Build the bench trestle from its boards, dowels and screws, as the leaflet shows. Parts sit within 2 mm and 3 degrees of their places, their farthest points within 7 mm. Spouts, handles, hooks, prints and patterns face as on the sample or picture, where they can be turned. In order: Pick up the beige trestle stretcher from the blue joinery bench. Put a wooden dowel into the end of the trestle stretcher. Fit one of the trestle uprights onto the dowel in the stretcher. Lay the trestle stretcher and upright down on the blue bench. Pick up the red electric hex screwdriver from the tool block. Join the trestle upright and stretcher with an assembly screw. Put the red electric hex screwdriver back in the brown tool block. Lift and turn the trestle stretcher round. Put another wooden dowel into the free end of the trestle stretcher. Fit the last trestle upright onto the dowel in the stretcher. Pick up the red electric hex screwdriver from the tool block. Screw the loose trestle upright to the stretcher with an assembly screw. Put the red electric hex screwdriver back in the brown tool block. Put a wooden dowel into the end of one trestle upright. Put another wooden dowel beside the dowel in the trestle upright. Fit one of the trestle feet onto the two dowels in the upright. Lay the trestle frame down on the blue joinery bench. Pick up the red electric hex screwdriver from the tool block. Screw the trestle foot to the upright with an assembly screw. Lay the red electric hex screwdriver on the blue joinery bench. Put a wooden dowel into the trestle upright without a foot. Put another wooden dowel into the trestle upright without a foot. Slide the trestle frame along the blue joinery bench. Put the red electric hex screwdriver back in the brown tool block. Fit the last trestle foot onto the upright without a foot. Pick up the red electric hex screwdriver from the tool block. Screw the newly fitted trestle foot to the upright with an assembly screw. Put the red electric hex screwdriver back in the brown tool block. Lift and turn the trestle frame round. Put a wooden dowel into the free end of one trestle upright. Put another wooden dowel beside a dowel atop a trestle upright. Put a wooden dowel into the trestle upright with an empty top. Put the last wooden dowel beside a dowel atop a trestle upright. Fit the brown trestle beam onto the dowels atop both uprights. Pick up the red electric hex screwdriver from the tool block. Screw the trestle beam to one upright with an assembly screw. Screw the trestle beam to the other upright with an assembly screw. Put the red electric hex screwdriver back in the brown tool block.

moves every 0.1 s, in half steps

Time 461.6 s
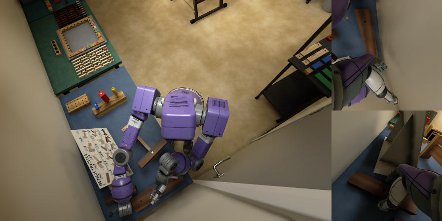C568 R408818225483597481462512592062t515508624i521585625m504585625r487586621e428744280 L474739224452500412498400501087t515504624i521402626m504402625r487402622e529776275

R503518499
R500518500
R497514501500500500500
hold
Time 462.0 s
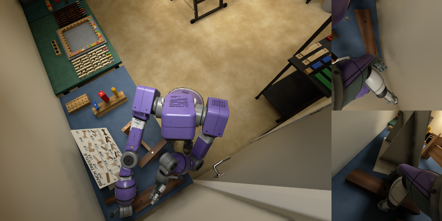C568 R409821225483597484462509592062t515508624i521585625m504585625r487586621e439747277 L474739225452500412498400501087t515504624i521402626m504402625r487402622e529776275

hold
Rt500505500i500497500m500497500r500497500
Rt500507500i500495500m500495500r500495500
Ri500495500m500495500r500495500
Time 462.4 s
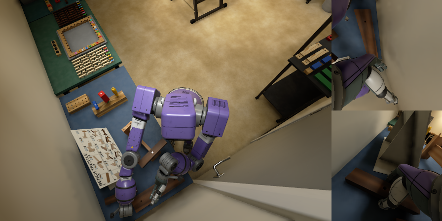C568 R409821225483597483462509592054t516513624i521581625m504582625r487582621e439747277 L474739225452500412498400501087t515504624i521402626m504402625r487402622e529776275

Rt499505500i500495500m500495500r500495500
Rt499504500i500495500m500495500r500495500
Ri500495500m500495500r500495500
Rt500503500i500495500m500495500r500495500
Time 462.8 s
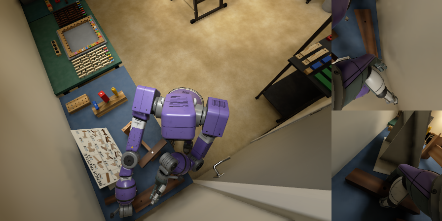C568 R409821225483597483462509592044t515517624i521576625m504576625r488577621e439747277 L474739224452500412498400501087t515504624i521402626m504402625r487402622e529776275

Rt500503500i500495500m500495500r500495500
Rt500499500i500498500m500499500r500495500
Rt501512498i500495499m500497499r500495500
Rt502526494i500488497m500494498r500497500
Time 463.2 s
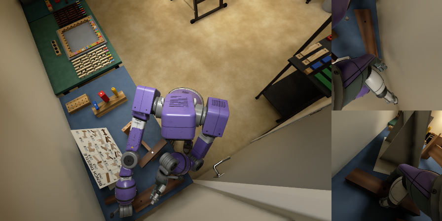C568 R409821225483597483462509592041t515518624i521573625m504574625r487573622e439747277 L474739224452500412498400501087t515504624i521402626m504402625r487402622e529776275

Rt503536490i500483496m500491497r500496499
Rt503533490r500495499
Rt502534489i499481495m500489497
Ri499480495
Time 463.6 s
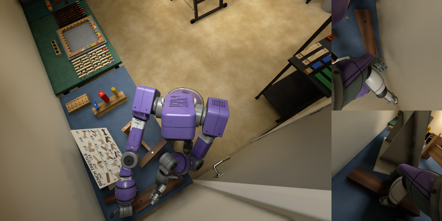C568 R409821225483597483462509592038t516520624i521573625m504573625r487573622e439747277 L474739224452500412498400501087t515504624i521402626m504402625r487402622e529776275

hold
hold
hold
L484492496502504505500e498490490
L465482493503506511500e496476478
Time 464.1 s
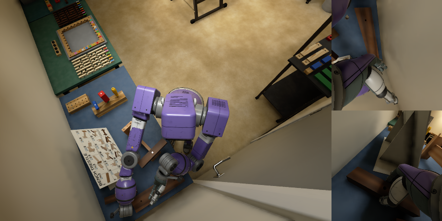C568 R409821225483597483462509592038t516520624i521573625m504573625r487573622e439747277 L472738224451499413501400500087t515504624i521402626m504402625r487402622e529775274

L445470489507508513500e487460466
R500498500 L431464488510508512500e479444459
R498480499t500533489r501494499 L418456488511504506500e469422452
R504460502 L415456489510500498500e465404450
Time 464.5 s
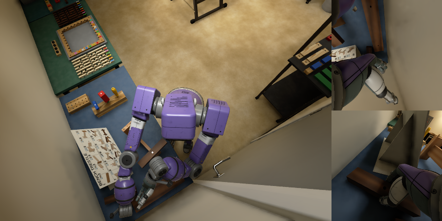C568 R409818224483597483462509592038t516520624i521573625m504573625r487572622e437746278 L456730222448502415507400493087t515504624i521402626m504402625r487402622e524763266

R526454511500506500500 L411456489507498490500e463388455
R551458523500512500500 L409458488502494488500e459382467
R578472532500518500500 L419462486495494488500e462394482
R594486541500524500500 L428470487489496492500e468414492
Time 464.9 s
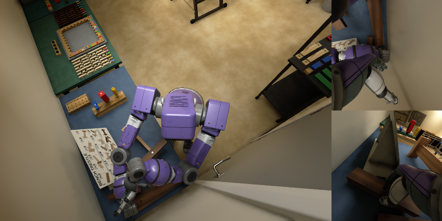C568 R421811230480597485471509595038t516520624i521573625m504573625r487573622e426742281 L438722219452506412499400494087t515504624i521402626m504402625r487402622e516740259

R605494545501528498500e496492500 L443478488487500495500e480434496
R600498546501532498500e505480491 L462486491488502501500e490458497
R589498541501536498500e510478490 L480492494493502501500e498478499
R580502538501538498500e510486490
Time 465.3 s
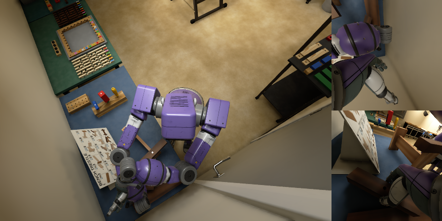C568 R441811239478597490495509599038t516520624i521573625m504573625r487573622e426739280 L431719217452500412498400501087t515504624i521402626m504402625r487402622e513729259

R564502529501540498500e508496493
R550502522501540498500
R537502515501538498500t499533489m501489497r501494498
R527502512501538498500
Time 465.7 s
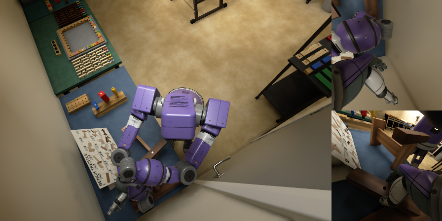C568 R451811244476597497523509597038t515520624i521573625m504573625r488573622e427739280 L431719217452500412498400501087t515504624i521402626m504402625r487402622e513729258

R513500509501538498500
R503498506500538500500
R494498506500538500500
R487496507500536500500
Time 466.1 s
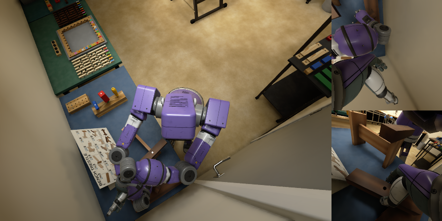C568 R451811246476597504549509587038t514520624i521573625m504573625r488573622e424741282 L431719217452500412498400501087t515504624i521402626m504402625r487402622e513729258

R482492509500536500500
R476490510500538500500
R469486511498538499500r500495499
R466484513498536499500
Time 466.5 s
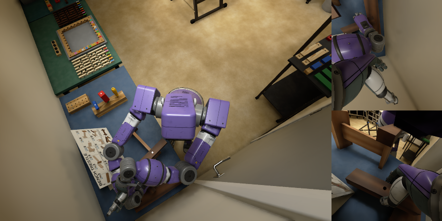C568 R446809248478597509569509572038t514520624i521573625m504573625r488573622e416740287 L431719217452500412498400501087t515504624i521402626m504402625r487402622e513729258

R461480518500538500500
R462478521501536498500
R458476523501536498500
R459472526500538500500
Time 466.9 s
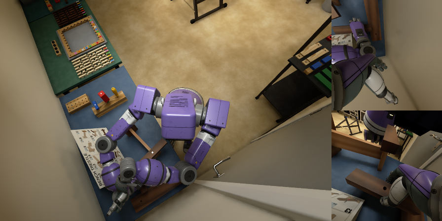C568 R437804253482597515587509548038t514520624i521573625m504573625r487573622e405738296 L431719217452500412498400501087t515504624i521402626m504402625r487402622e513729258

R458468528500538500500
R461464531500536500500
R463460532500536500500
R467456532500538500500t502533490
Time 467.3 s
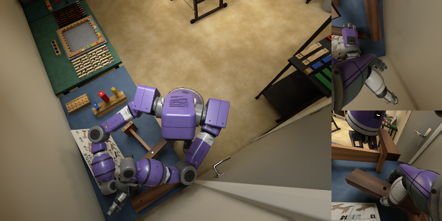C568 R429796260487597519597509522038t514520624i521573625m504573625r487574622e394734309 L431719217452500412498400501087t515504624i521402626m504402625r487402622e513729258

R474454532503538499500
R480450530501536498500
R485444528500538500500
R497442523500538500500
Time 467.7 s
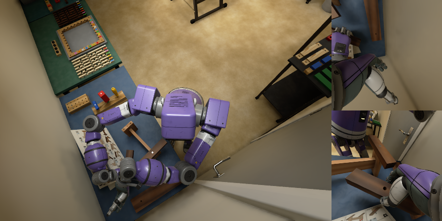C568 R425785266493597522599509493038t514520624i521573625m504573625r487573622e387729322 L431719217452500412498400501087t515504624i521402626m504402625r487402622e513729258

R509438516500536500500
R520434509500536500500
R534432500501536498500
R542436493501532498500
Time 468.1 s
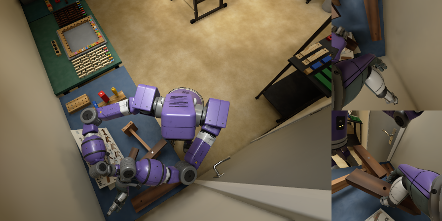C568 R431771268499597523594509468038t514520624i521573625m504573625r487573622e384724330 L431719217452500412498400501087t515504624i521402626m504402625r487402622e513729258

R540448489501526498500
R532462490500518500500t503534489
R519478494500510500500
hold
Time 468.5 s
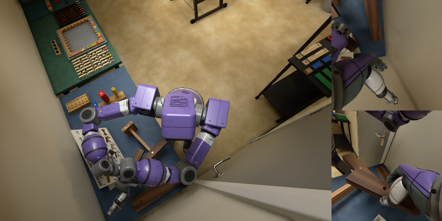C568 R437764266502597523590509457038t514520624i521573625m504573625r487573622e385722330 L431719217452500412498400501087t515504624i521402626m504402625r487402622e513729258

hold
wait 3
L501498503
hold
hold
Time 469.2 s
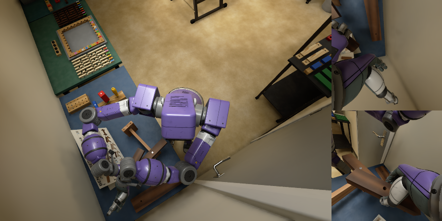C568 R437764266502597523590508457038t514520624i521573625m504573625r487573622e385722330 L431719217452500412498400501087t515504624i521402626m504402625r487402622e513729258

hold
B499499499
B496496498
B491492495
B486487492
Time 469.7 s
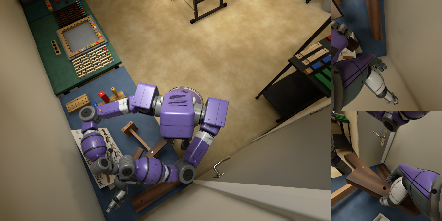C568 R434765269502597523590509456038t514520624i521573625m504573625r487573622e383722333 L428719220451500413498400500087t515504624i521402626m504402625r487402622e511729261

B482482490
B478478488
B474475486
B471472483
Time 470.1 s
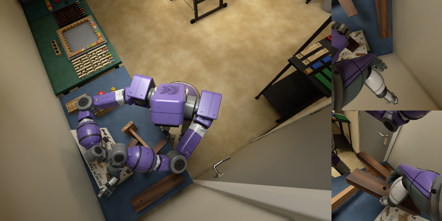C568 R424765284503597523588509453038t514520624i521573625m504573625r487573622e376722348 L416719236448500415498400501087t515504624i521402626m504402625r487402622e502729272

B468469481
B465466480
B463465480
B462464479
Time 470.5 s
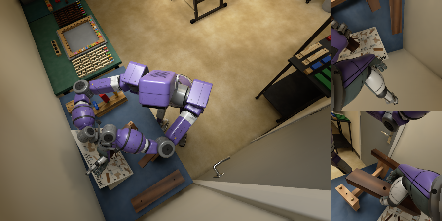C568 R410765308504597523585508448038t514520624i521573625m504573625r487573622e367722374 L399719260443500418498400501087t515504624i521402626m504402625r487402622e487729290

B461463478
B461463478
B462463479
B463464479
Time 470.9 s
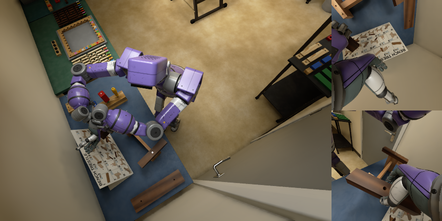C568 R396764336506597522581508442038t514520624i521573625m504573625r487573622e357722404 L382719289438500422498400501087t515504624i521402626m504402625r487402622e472729312

L501500498 B464466480
B466468481
B468470482
B471473484
